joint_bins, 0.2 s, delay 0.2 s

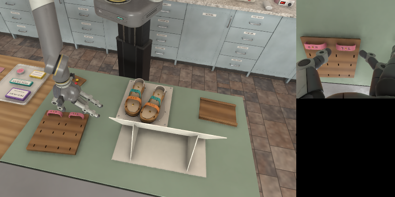R joints 7 58 21 104 -50 31 -81, 570 89 81, -1 0 -100, -43 90 1, 81, tips 0 -54 176, 30 124 157, 0 51 178, -30 125 157. Torso joints 958. Base. Camera 919 664 847, -59 -30 -75, -51 86 6

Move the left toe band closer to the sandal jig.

127 129 127 128 128 127 129 136 128 128 128 128 128 128 128 128 128 128 128 128 128 128 128 128
